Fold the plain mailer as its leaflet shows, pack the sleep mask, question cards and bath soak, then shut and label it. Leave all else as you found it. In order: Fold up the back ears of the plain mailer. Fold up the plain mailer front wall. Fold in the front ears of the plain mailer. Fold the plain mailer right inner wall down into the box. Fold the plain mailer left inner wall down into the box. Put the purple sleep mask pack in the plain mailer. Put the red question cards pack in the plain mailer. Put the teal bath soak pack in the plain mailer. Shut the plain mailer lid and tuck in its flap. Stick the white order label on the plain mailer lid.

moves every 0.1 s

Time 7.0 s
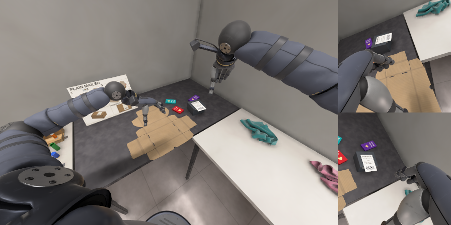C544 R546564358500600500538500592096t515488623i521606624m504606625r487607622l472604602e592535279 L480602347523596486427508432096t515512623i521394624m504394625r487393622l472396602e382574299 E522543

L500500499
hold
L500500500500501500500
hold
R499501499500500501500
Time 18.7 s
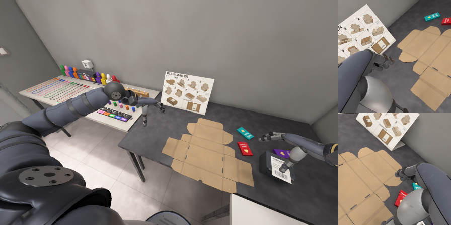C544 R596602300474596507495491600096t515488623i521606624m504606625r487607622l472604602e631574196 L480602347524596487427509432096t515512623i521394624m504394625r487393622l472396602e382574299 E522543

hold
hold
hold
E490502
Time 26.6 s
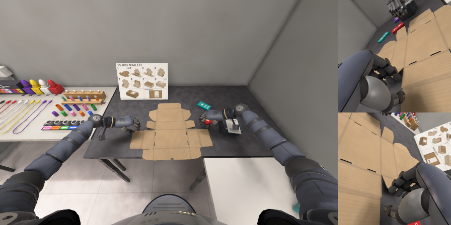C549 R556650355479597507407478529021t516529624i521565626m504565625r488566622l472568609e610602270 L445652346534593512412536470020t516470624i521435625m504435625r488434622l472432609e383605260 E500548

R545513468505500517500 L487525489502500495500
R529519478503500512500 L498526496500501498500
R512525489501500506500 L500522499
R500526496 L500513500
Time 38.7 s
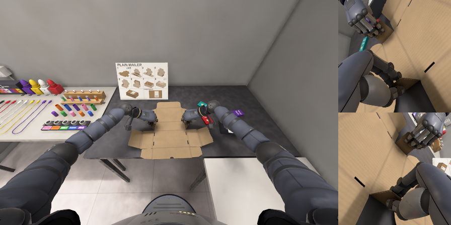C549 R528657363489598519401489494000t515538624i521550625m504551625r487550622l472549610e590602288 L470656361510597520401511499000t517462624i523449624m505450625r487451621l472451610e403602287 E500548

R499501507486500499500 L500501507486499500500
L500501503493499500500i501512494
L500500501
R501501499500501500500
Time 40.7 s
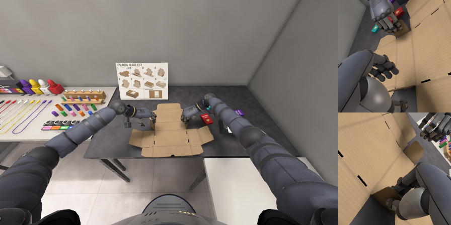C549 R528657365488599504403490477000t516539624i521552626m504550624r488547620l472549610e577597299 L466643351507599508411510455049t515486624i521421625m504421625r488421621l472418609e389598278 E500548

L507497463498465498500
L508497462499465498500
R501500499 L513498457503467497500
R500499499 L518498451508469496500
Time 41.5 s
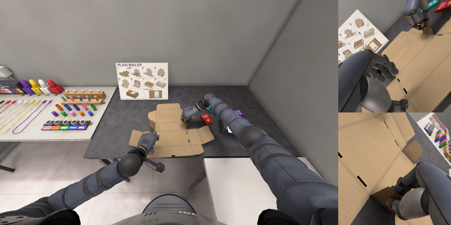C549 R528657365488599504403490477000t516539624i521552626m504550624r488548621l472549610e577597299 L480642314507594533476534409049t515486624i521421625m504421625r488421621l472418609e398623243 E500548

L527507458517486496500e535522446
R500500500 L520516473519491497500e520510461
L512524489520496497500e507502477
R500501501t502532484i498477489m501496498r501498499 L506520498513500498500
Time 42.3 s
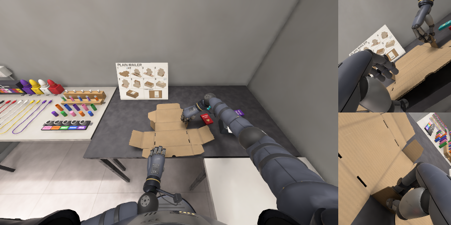C549 R528657365488599504403490477000t515539624i520552626m504551624r488548621l472549610e577597299 L489649303507579561492561422049t515486624i521421625m504421625r488421621l472418609e407628225 E500548

R502499500t500508497i500494498m500499499r500499500 L509523516500496501500
R503499500t500499500i500501500m500501500r500501500l500501500 L507519521500497500500
R503499501t500498500i500502500m500502500r500502500l500503500 L502509522
R502499500t500498500i500503500m500503500r500504500l500504500 L500502514
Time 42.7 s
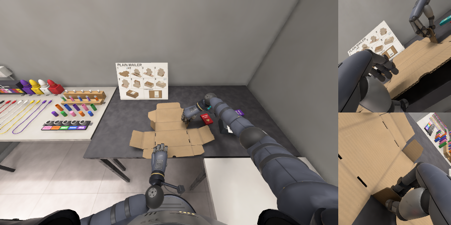C549 R529657365488599504403490477000t515537624i520553626m504551624r488549621l473549610e577596299 L492656310504579561494562421049t515486624i521421625m504421625r488421621l472418609e413631229 E500548

R501498500t500497500i500504500m500505500r500505500l500505500 L499500504
R502496499t500489500i500515501m500513501r500516501l500515500
R504492500t500482500i500523500m500518501r500519501l500520500
R505479499500501500500t500481500i500516499m500520501r500520500l499521500
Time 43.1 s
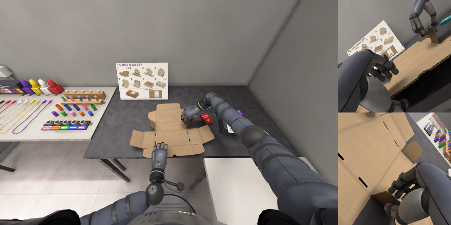C549 R530656365488599504403490477018t515530624i520564627m504561625r488561622l472561610e579596299 L492656312505579561494561421049t515486624i521421625m504421625r488421621l472418609e414631230 E500548

R501467496499502499500t500488500i500511498m500514500l500513500
R486470483498506496500m500508500r500509500l500510499
R469481469497511493500e521504487
R461497461496512493500e515508486
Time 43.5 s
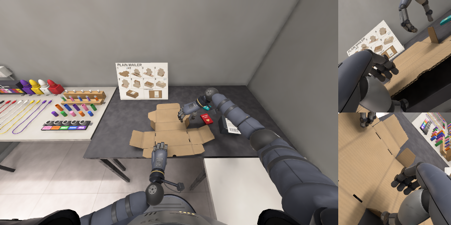C549 R526645360493600503402493483049t515514624i520579625m504579625r488578622l472580609e587596295 L491656312505579561494561421049t515486624i521421625m504421625r488421621l472418609e413631229 E500548

R463508463497511495500
R470520470498507497500i501500500
R479528477
R488531485
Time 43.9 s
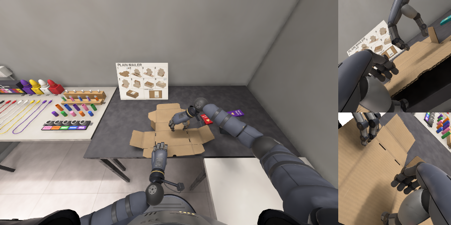C549 R512652345500600500400500497050t515514624i521579625m504579625r488579622l472582609e588602291 L492656312505579561494561421049t515486624i521421625m504421625r488421621l472418609e413631230 E500548

R494528493
R498526497
R500524499
R500523500
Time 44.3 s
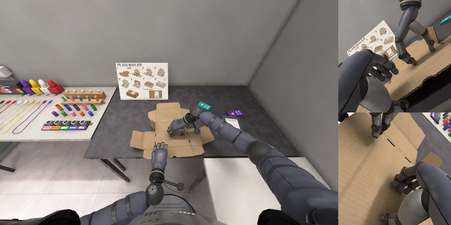C549 R510663343500600500400500496050t515514624i522579625m504579625r488579622l472582609e585606288 L492656312505579561494561421051t515487624i521421625m504421625r488421621l472418609e413631230 E500548

R500522500
R501519499i499501501
Lt500494500
Rt499503501 Lt500493500
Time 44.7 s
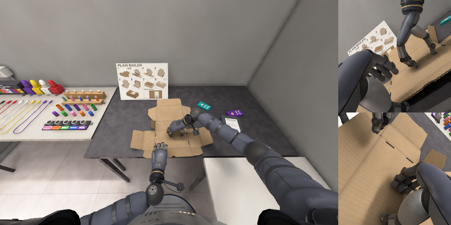C549 R509665344499600501400500497051t516512624i521577625m504578625r488579622l472582609e584607289 L492656312505579562494562422054t515490625i521421625m504421625r488421621l472418609e413631231 E500548

Ri500503501m500502501
L500499504t500492499
Rt499504500i500504500 L500494509498500500500t500491499
L501487517496501500500t500490499
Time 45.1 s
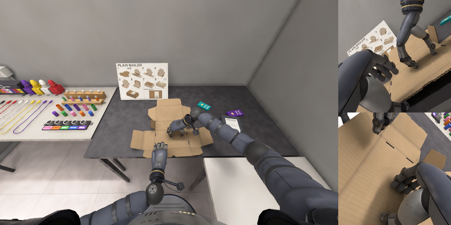C549 R510665344500600500400500497050t516513625i521577625m504579625r488579622l472582609e584607289 L492656313505579561494562421053t515489625i521421625m504421625r488421621l472418609e414631231 E500548

Rt498504500m500502500 L500482530493500501500t501490499e504501524
Ri500504501 L498481540490500501500t501490499e507501535
Rt498504500i500505501 L497489547487500501500t501489499e509500540
Rm500502501 L498499549487500501500e510498541
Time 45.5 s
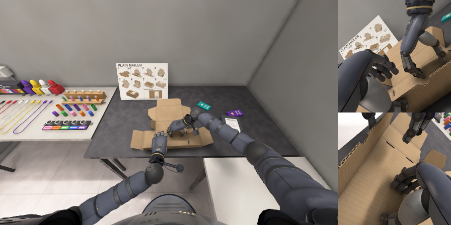C549 R510665345500600501400500497051t515513624i521578625m504580625r488579622l472582609e584607290 L491649327504587550493550414050t515486624i521421625m504421625r488421621l472418609e416631244 E500548

L498508543489500501500
Rt498504500 L498513533492500501500
L498510520495500500500t501492500
Rt498505501i500505501m500501501 L497504507
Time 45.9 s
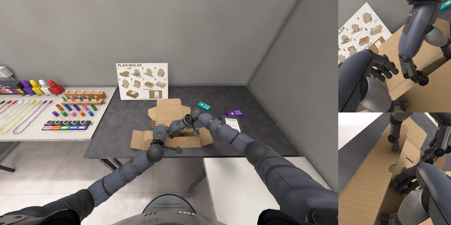C549 R510665344499600501400500497051t515514624i521578625m504580625r488579622l472582609e584607289 L491652339503592539493539408047t515484624i521421625m504421625r488421621l472418609e419630255 E500548

Rt498505500 L490499490501500500500t501494500
Ri500506500 L481496476503500500500t500496500
L469502468t499499500
Rm501500500 L461511468501500500500t499501500e458488466
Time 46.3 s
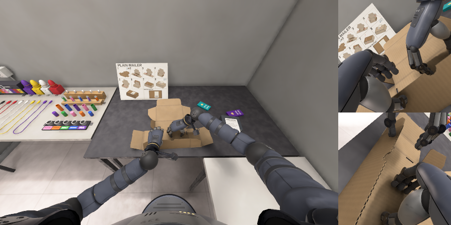C549 R510665344500600501400500497051t515514624i521580626m504580625r488579622l472582609e584607289 L483650330504591542493542409043t516479624i521421625m504421625r488421621l472418609e411629246 E500548

Rm500499500 L458518476500499500500t499503500e459484470
L460520487500497500500t499503500e467483477
L467519497500496501500t499504500
Rt497505500 L474516501499497501500t499504500
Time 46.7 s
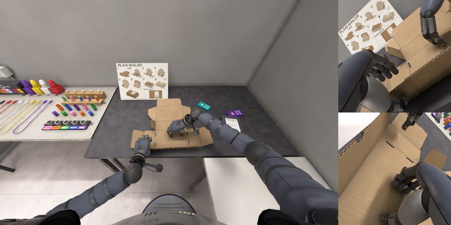C549 R510665344500600500400500497052t515514624i521580625m504580625r488579622l472582609e584607289 L469657322503590543496543410046t515482624i521421625m504421625r488421621l472418609e397623235 E500548

Ri500504501 L485510503499498500500
R502516500t497506500i500503501 Lt500502500
hold
L500501503
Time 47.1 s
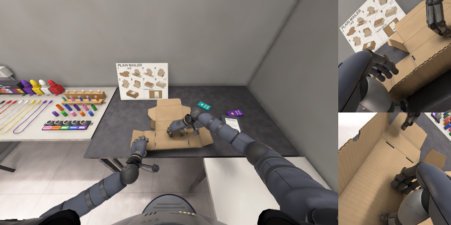C549 R510665344500600500400500497051t515514625i521580626m504580625r488579622l472582609e584607289 L463660322502591542498542409049t515485624i521421625m504421625r488421621l472418609e395621234 E500548

hold
hold
Rm500499500
Ri500503500 L499502505
Rt497506499
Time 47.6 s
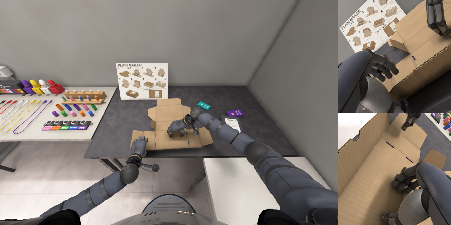C549 R510665344500600500400500497051t515514625i521580626m504580625r488579622l472582609e584607289 L463660323502591542498542409049t515486624i521421625m504421625r488421621l472418609e395621234 E500548

Ri501502500 L500502504
L500502503
hold
Rt496507500 L499501504
L500497513500504498500
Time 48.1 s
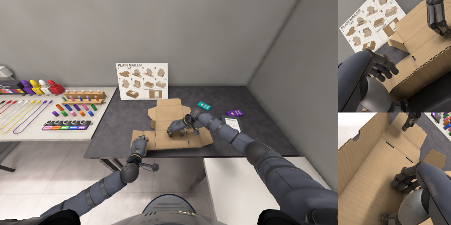C549 R510665344499600500400499497051t515513624i521580625m504579625r488579622l472582609e584607289 L463660323502591542498542409049t515486624i521421625m504421625r488421621l472418609e395621235 E500548

Rt496508500m500499501 L501492525499508496500
Ri500501500 L508490533498512495500
L519491535496514494500
R503516500 L531494529491514495500t500498500e501491547
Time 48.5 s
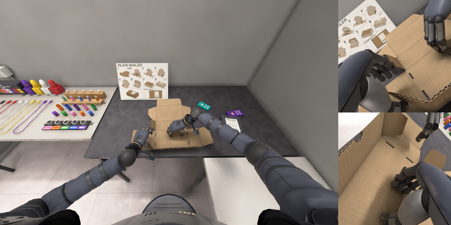C549 R510665345500600501400500497051t515513625i521580625m504579625r488579622l472582609e584607289 L469655335516592537484539409051t515488624i521421625m504421625r488421621l472418609e392618246 E500548

L539497520485514497500
Rt496509499 L540503507482512501500t501497501
L537508497482510503500
L530510491485508504500
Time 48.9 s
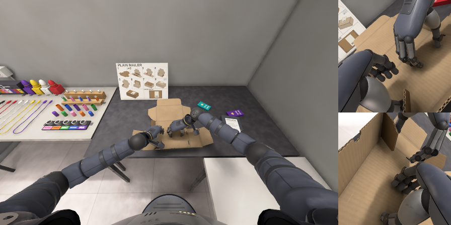C549 R510665344500600501400500497051t515513624i521580625m504579625r488579622l472582609e584607289 L484656336519597514470519407049t514486625i521421625m504421625r488421621l472418609e398615266 E500548

L523510489488507504500t502498500
Ri500500501 L513508493492504502500
L504503499497501500500t502500499
R502516500t496509499 L488493505505497498500
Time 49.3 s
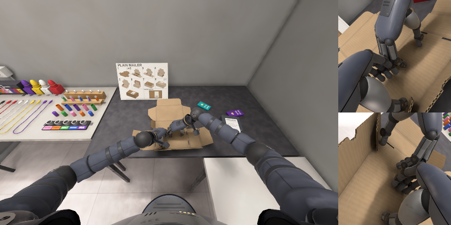C549 R510665344499600501400499497049t514516624i521580626m504579626r488579622l472582609e584607289 L490658332516599502463508407047t515483624i521421625m504421625r488421621l472418609e402616271 E500548

L475482508512493496500t502502500
L473475513509497498500t501503500e476487493
Rt498505500m499500500 L481472519502505502500e481476515
Rt499503500i500501500 L493476525494514507500t499501500
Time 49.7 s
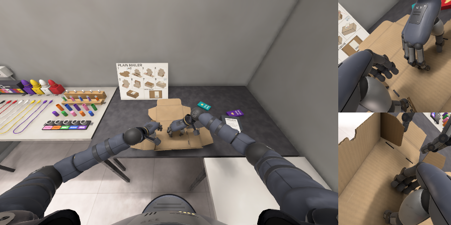C549 R510665345499600501400499497045t512519624i521579626m504578625r488579622l472582609e584607289 L481647338516598511462517409050t516486624i521421625m504421625r488421621l472418609e394610269 E500548

Rt500502501 L503484525488522509500
Rt501501501m500501500 L502490524489527507500
Rt501500501 L495494523494530503500
R502516499499500499500t501498501m500501500 L489498522497532499500
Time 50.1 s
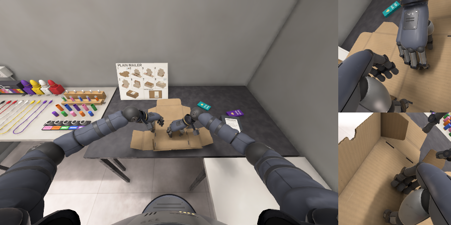C549 R509665344500600501400500496045t513519624i521580625m504579625r488579622l472582609e584607289 L479643346508600495428502431050t515486624i521421625m504421625r488421621l472418609e394597285 E500548

Rt502497501 L486500522499533497500
R503516499t502497501 L487500522501533496500
R504516499t503497501i500501500 L489500522501533496500
Rt503496501i500502500 L489501522501533497500
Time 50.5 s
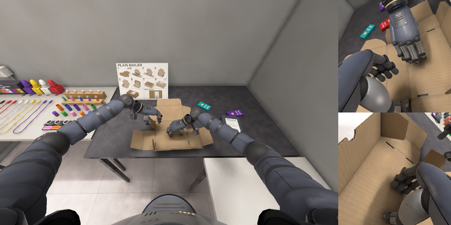C549 R510665344500600501400500496046t513518624i521578625m504579625r488579622l472582609e584607289 L474642355509599491404506472050t515486624i521421625m504421625r488421621l472418609e398592292 E500548

Rt504495501 L489502522501532497500
L491511518501526497500
Rt504494500 L494524512500518498500
R505516499t505493501m500501501 L496531507500510499500
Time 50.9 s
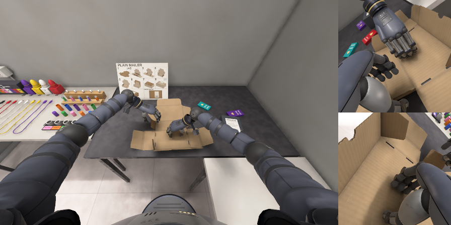C549 R509665344500600501400500496046t513518624i522578625m504579625r488579622l472582609e584607289 L471648360510599488401511506049t515486624i521421625m504421625r488421621l472418609e411592300 E500548

L498529504
Rt505492501i499503501 L499519502
L500509502
Rt506491501m500502501
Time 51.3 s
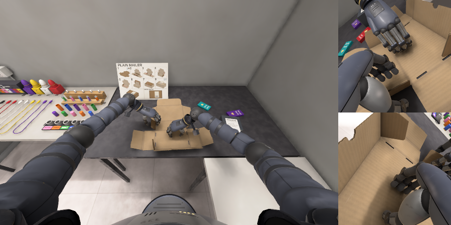C549 R509665344499600501400499496046t514517624i521578625m504579625r488579622l472582609e584607289 L470655360510599489401511507049t515486624i521421625m504421625r488421621l472418609e415594300 E500548

Rt506490501
Ri498504500
Rt506489501
Rt507489501 L501501502t500495500i500505500m500504500r500505500l500506500
Rt507488501 L503501503
Ri500503500 L505501503t500495500i500505500m500504500r500505500l500506500
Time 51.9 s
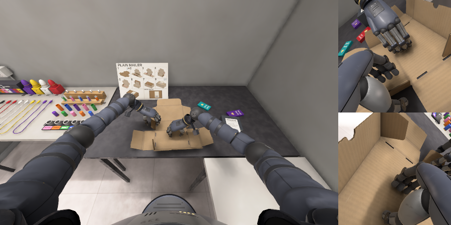C549 R509665345500600501400500496047t514517624i520579625m504578625r488579622l472582609e584607289 L471655361510599489401511507043t515482624i521425626m504424625r488424621l472423609e416594300 E500548

Rt507487500m499503500 L506501503t500496500i500505500m500504500r500504500l500506500
L505501503t499496500i500505500m500504500r500504500l501506500
Rt507486500 L504501503t499496500i500506500m500504500r500504500l501506500
Rm500503501 L504501501501500501500t500496500i500506500m500504500r500504500l500505500
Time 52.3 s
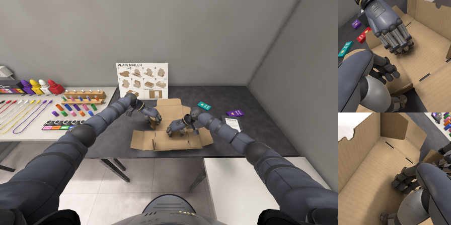C549 R509665345499600501400500496053t517512624i520580625m504580625r488579622l472582609e584607289 L473654361510599489401511507033t515478624i521431626m504429625r488429621l473430609e417594301 E500548

Rt503492501 L503501497507500501500t500496500i500506500m500504500r500504500l500505500
Rt498505500i501498500m500499500 L501500491514500501500t500496500i500506500m500504500r500504500l500505500
R504516498t498513500i500494500m500497500 L500500485521500501500t500496500i500506500m500504500r500504500l500505500
Rt498519498i500491499m500495499 L500501482526500501500t500495500i500506500m500504501r500504500l500505500
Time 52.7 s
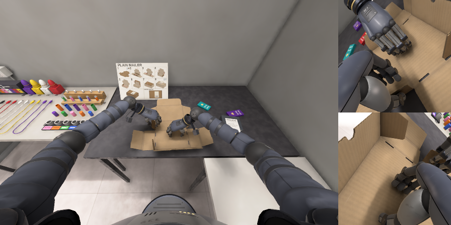C549 R509665345500600500400500497055t518511624i520581625m504580625r488579622l472582609e584607289 L473654358508599508401507509022t515473624i521439626m504434625r488434621l472436609e406597293 E500548

Rt498521497i500490499 L502503481528500501500t500495500i500506500m500504501r500504500l500505500
Rt499519498i501491500 L503505482528500501500t500495500i500506500m500505500r500504500l500505500e467505468
Rt499515499 L503507484526500501500t500495500i500506500m500506500r500504500l500505500
Rt499505500i501495500m500501501 L503507486523501501500t500495500i500506500m500506500r500504500l500505500
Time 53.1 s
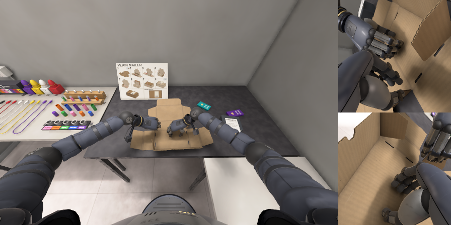C549 R509665345499600500400499497042t517520623i521579625m504576624r488579622l472582609e584607289 L473655352506590543400501510011t515468625i521445626m504439626r488439621l472442609e391599280 E500548

Rt499500500i500497500m500502501 L503507488516501501500t500495500m500506500r500504500l500504500
Rt499498501i500498500 L503508491509500500500t500495500m500506500r500504500
Rt499497500i500499500m500502500 L502509494505500500500t500495500m500506500r500504500
Rt499497501 L502509495503500500500t500495500r500504500
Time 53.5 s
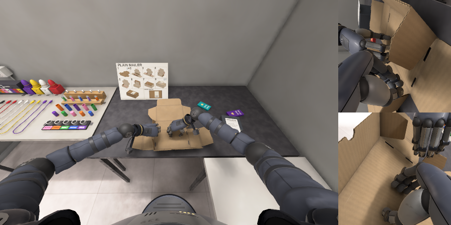C549 R509665345499600500400499497041t516521623i521578625m504577625r488579622l472582609e584607289 L474657347505579561401499510000t515462625i521450626m504447626r488444621l472447609e388603273 E500548

Rt499496501 L502509496502500500500t500497499i499502499m500502499r500505500
R505511497t499496501i500500501 L502510497t501489496i499506498m500503498
R505497494t499495501 L502511498t502481492i499510495m500505497
R504479489499501500500 L501511499t501487496i499507497m500503499
